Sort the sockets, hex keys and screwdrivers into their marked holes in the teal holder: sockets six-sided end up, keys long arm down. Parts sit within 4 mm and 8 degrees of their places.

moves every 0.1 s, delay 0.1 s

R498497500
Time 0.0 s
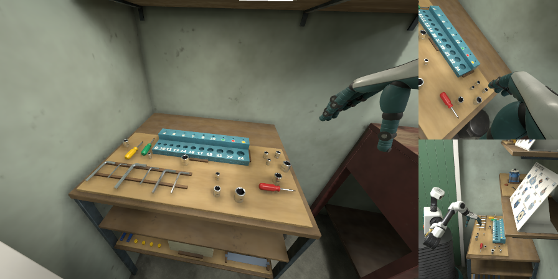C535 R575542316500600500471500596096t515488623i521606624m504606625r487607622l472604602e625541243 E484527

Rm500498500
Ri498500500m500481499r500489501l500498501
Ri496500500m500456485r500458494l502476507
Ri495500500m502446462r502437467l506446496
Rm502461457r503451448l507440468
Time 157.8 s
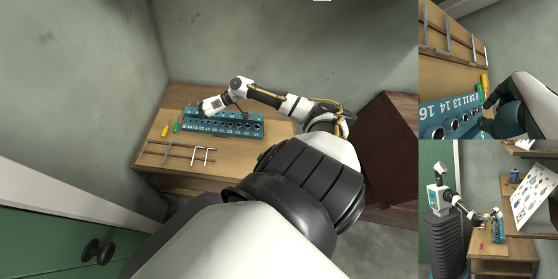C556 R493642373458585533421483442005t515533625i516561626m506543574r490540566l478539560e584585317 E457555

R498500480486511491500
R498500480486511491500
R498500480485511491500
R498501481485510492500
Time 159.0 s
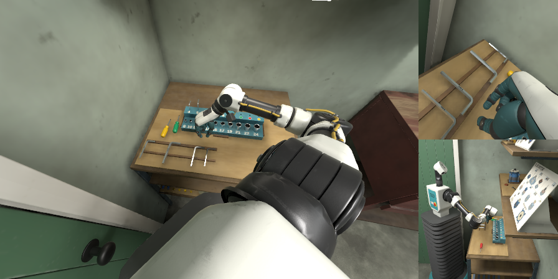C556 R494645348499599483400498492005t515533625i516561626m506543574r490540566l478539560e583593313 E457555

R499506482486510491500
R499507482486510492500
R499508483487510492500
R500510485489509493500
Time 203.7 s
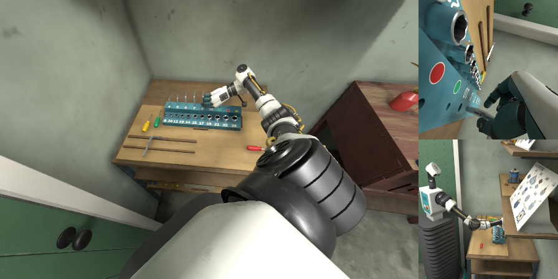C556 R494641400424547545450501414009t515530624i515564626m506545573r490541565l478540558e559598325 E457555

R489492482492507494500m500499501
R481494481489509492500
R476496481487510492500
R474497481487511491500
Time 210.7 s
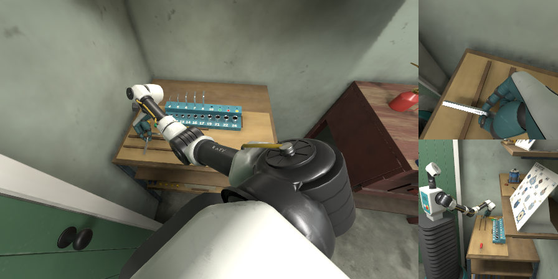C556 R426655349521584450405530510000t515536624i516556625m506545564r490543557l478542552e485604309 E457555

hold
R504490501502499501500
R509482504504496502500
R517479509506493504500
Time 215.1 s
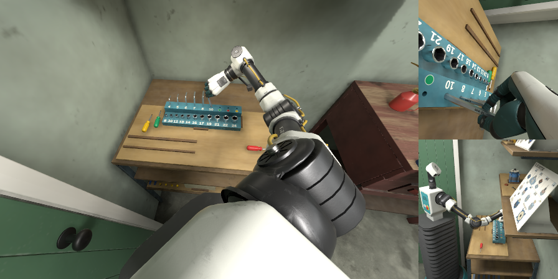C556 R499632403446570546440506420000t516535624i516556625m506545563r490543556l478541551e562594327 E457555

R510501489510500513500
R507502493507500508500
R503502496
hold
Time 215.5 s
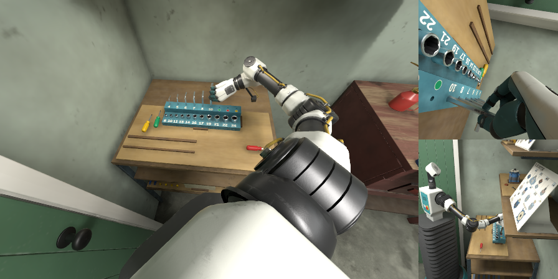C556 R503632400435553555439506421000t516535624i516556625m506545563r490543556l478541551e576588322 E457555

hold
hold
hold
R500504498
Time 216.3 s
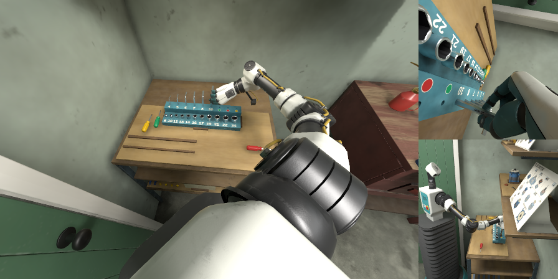C556 R503637400435553555439506421000t516535624i516556625m506545563r490543556l478541551e575590321 E457555

R500507498500500500500
R500503499
R499500499
hold
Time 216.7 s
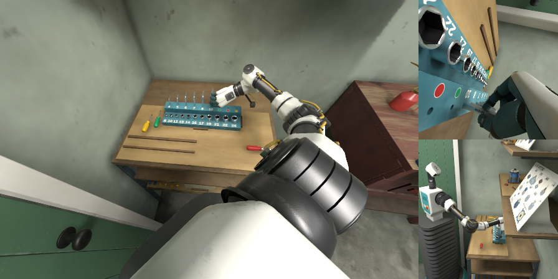C556 R503640400435553554439506421000t516536624i516557625m506545563r490543556l478541551e573593321 E457555

hold
Rt500506498i501494498
Rt500502499i500498499
Rt500499500i500501500
Rt500497500i500503500
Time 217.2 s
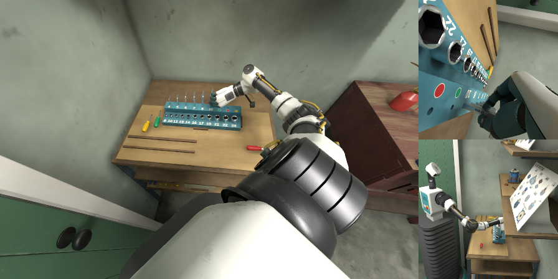C556 R503640400435553554439506421000t516536624i516557625m506545563r490543556l478541551e573593321 E457555

Rt500495500i499505500
Rt500492500i499508500m500499505r500499502l500500503
Rt499495500i499506500m500499504r500498506l500499503
Rm500499507r500499505l501498506
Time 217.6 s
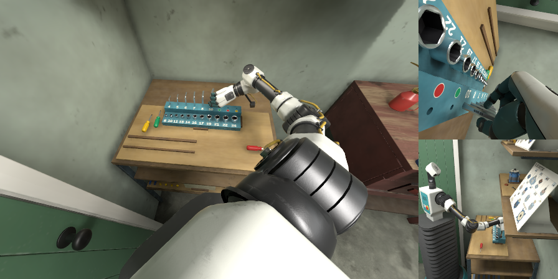C556 R503640400435553554439506421011t516529624i515564625m506544565r490542558l478541553e573593321 E457555

R501498498l501499503
R505495494m500501504r500500502l500501503
R509490491m500500502r500500502l500500502
R506483488499502500500m500500502r500500502
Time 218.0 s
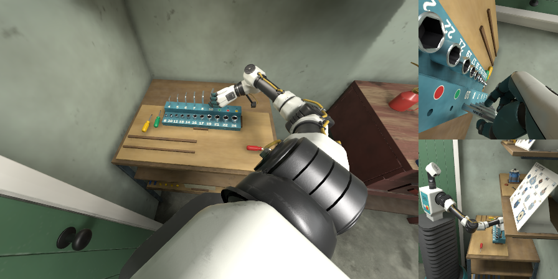C556 R505639399435553554439506421013t515528624i515566625m507544571r490541563l478540557e574591321 E457555

R498478487498504499500m500500502r500500502
R481479486495508497500m500500502l501500501
R466483486493511496500l501500501
R458489487492513495500m500500501r500499501
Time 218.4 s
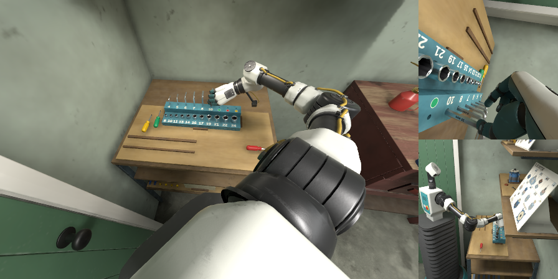C556 R501632394441557557432504426013t515528624i515566625m507544573r490541565l479540559e582580320 E457555

R458493489492513496500
R458496491493513496500r500499501
R459498492493513496500
R456500492492515496500
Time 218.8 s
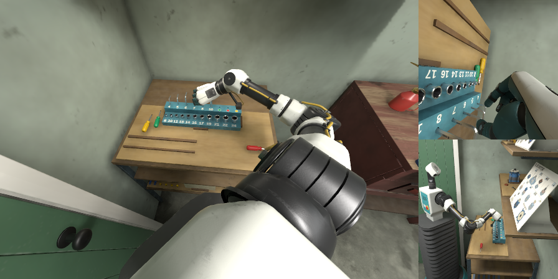C556 R484630390456567560420502440013t515528624i515566625m507544574r490540566l479540559e578592318 E457555

R455501493492515495500
R451503493492516494500
R451505494492516494500
R451507493491516494500
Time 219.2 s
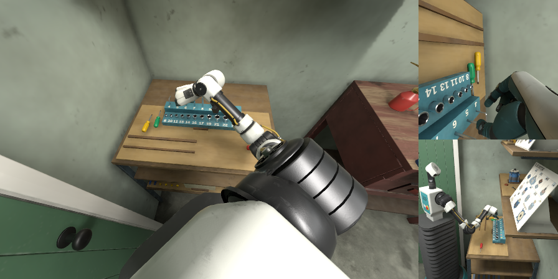C556 R466632387474577558409501458013t515528624i515566625m507544574r490540566l479540559e550616313 E457555

R452509494491516494500
R452511494491516494500
R454512495492515494500
R454515496492515494500
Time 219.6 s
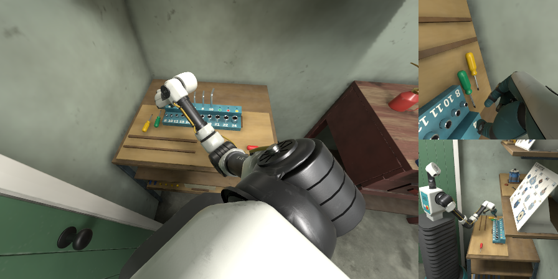C556 R446637384494586551402505480013t515528624i515566625m507544574r490540566l479540559e515622306 E457555

R456518497492515494500
R462521499493513495500
R473525502494511496500
R486524504496507497500
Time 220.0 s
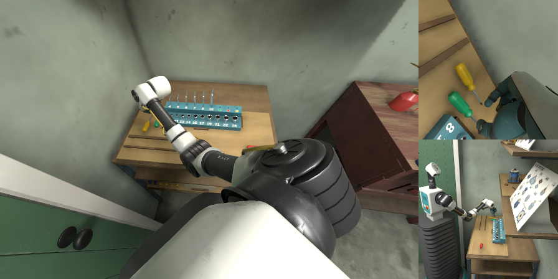C556 R430645383510591540401512498013t515528624i515566625m507544574r490540566l479540559e493614303 E457555

R497519503499503499500
R502512501
hold
R501500499
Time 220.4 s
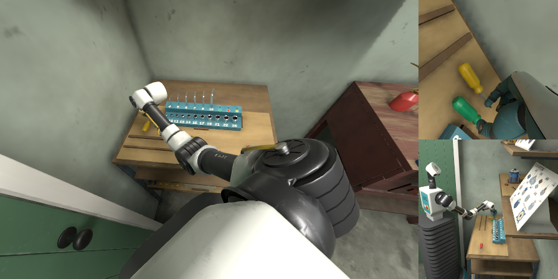C556 R428653384513592537401513503013t515528624i515566625m507544574r490540566l479540559e489611303 E457555

hold
hold
R500503498500501500500t500497500i500503500
R501507497
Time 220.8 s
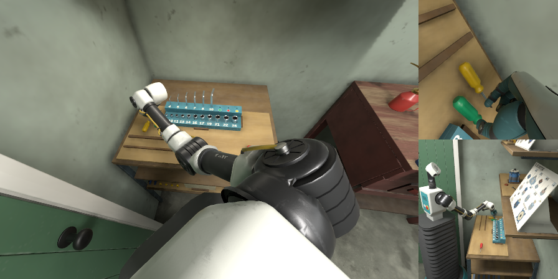C556 R428653384513592537401513503013t515528624i515566625m507544574r490540566l479540559e489611303 E457555

R501509497
R501509498
R501509498
R501509498
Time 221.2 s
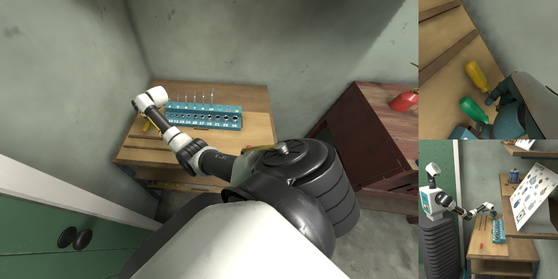C556 R428657384514592537401513503017t515525624i515569625m507544574r490540566l479540559e489612303 E457555

R501508498
R502507499
R501503499
hold
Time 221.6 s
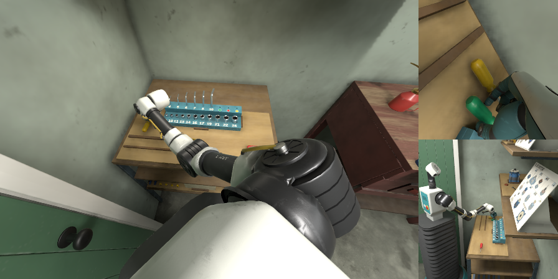C556 R428661384513592537401513503017t515525624i515569625m507544574r490540566l479540559e490613302 E457555

Ri500501500
hold
Rt500505500i500496500
Rt500504500
R501500499t500504500i500496500
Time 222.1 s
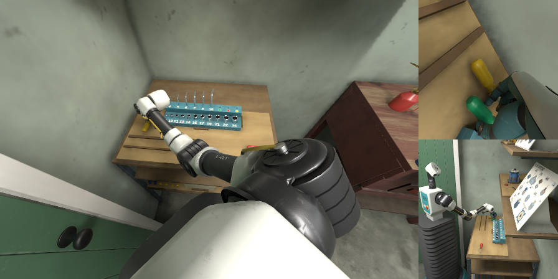C556 R428661384513592537401513503014t515527624i515567625m507544574r490540566l479540559e490613303 E457555

Rt500504500i500495500
Rt500499500i500499500
Rt501503499i501495499r500500499
Rt501508498i502491497m500500497r500500497l500500498
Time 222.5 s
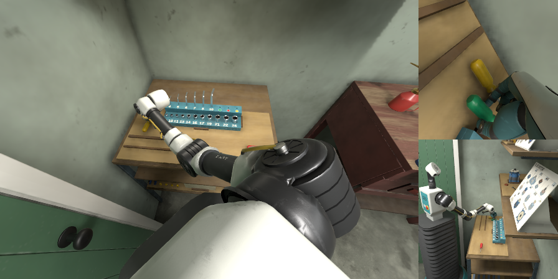C556 R428661384513592537401513503012t515528624i515566626m507544574r490540566l479540559e490613303 E457555

Rt501511497i502489497
R501498498m500500497r500500497l501500497
R501493498m500500497r500500497
R501487498t501508498i501492498m500500497r500500497l501501498
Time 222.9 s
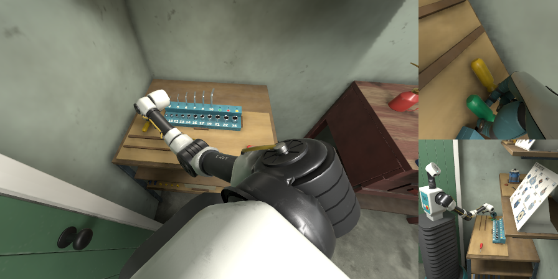C556 R429661384513592537401513503009t515530624i516564625m507544570r490540562l479540556e490613302 E457555

R500483499t500505499i500496499m500500497r500500497l500500498
R500484498t500503499i500497499m500500497r500501498l500500498
R499490498l500501498
R500495499r500502499l500501499
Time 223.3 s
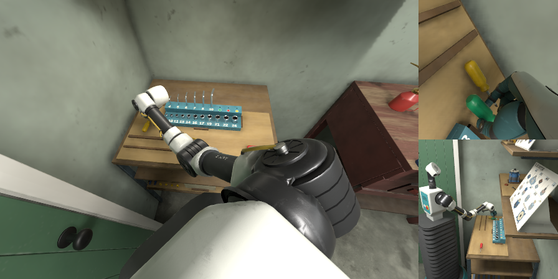C556 R429655383513592537401513503010t515529624i515564625m507544566r490541559l479540554e490613302 E457555

Rt500504499
R500498499
R500496498
R500487496500501501500
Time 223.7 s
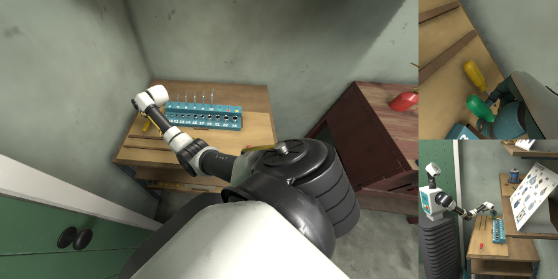C556 R429655384514592537401513503010t515529624i515564625m507544566r490542559l479541553e490613303 E457555

R502476494498501502500
R509466493495503505500
R517462495492505508500t500505499m499500501r499500501l500500501
R525466497489507511500
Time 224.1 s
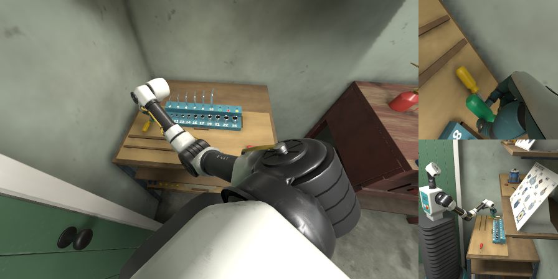C556 R431645382510594532401508506010t515529624i515564625m507544566r490542559l479541553e492614303 E457555

R528472499487507512500t501506499i501495499r499500500
R530476500486508512500t500507499i501493499m500501499r500500498l500500499
R530478500486508511500t500508498i501492498m500501498r500501498l500500498
R531481501486508511500t500509498i501491498m500500497r500501498l500501498
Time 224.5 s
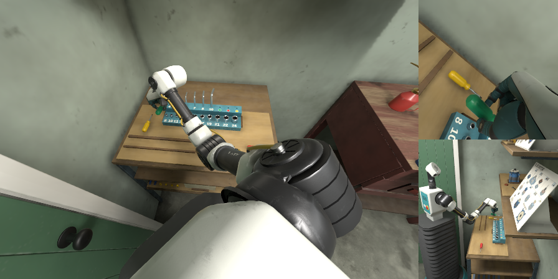C556 R442634381496599514402494517010t515530624i515564625m506544566r490542558l478541553e504616309 E457555

R531483502486507511500t501510497i501490497m500500498r500501498
R530484502486507511500l500501499
R531485502486508511500t501509498i501492498m500501499
R531486503486508511500t500505499i501496499
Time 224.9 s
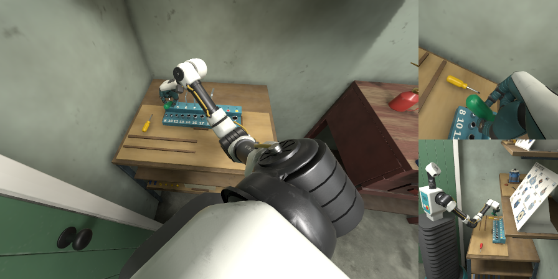C556 R454628382481598495406483530010t515530624i515564625m506545563r490543556l478542551e524615317 E457555

R531486503486508511500t500504499i501497499m500500501r500500501l501499501
R531487504486508511500m500499502r500499502
R531489504486508510500m500499503l501499502
R532490505486509510500
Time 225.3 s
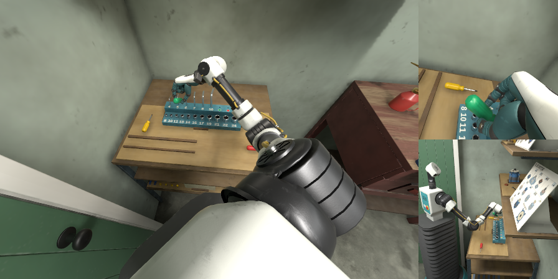C556 R467622383465591479414477545010t515529624i516564625m506544564r490542558l478541552e547609321 E457555

R532491505486509510500r500500501
R532492505486508509500
R532492505486508509500
R532493506486509509500
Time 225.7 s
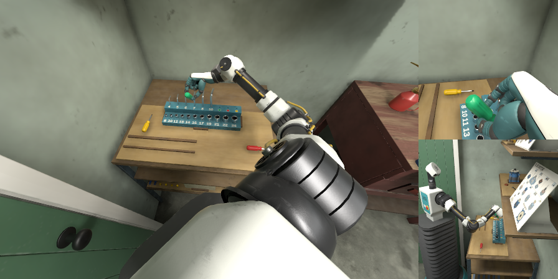C556 R480619386450579466424477560010t515530624i516565625m506544566r490542559l478541553e566597322 E457555

R531494506486509509500
R531495507486510509500
R532496507486510509500
R532498508486509509500
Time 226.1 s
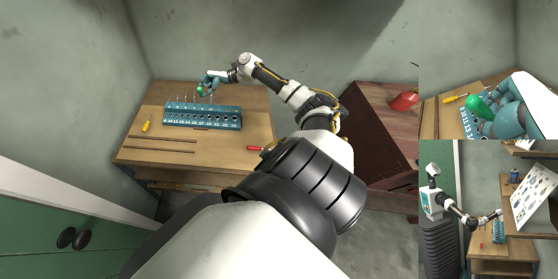C556 R493617389435564460436482575010t515530624i516565625m506544566r490542559l478541553e579584322 E457555

R532500509486509508500
R533504511486510508500
R533508513486510508500
R529515515488509507500
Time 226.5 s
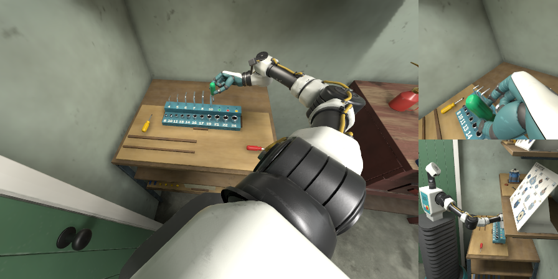C556 R507618395422547459450492586010t515530624i516565625m506544566r490542559l478541553e583576321 E457555

R523521516491507505500
R513521511495504503500
R504516505498501501500
R500508501
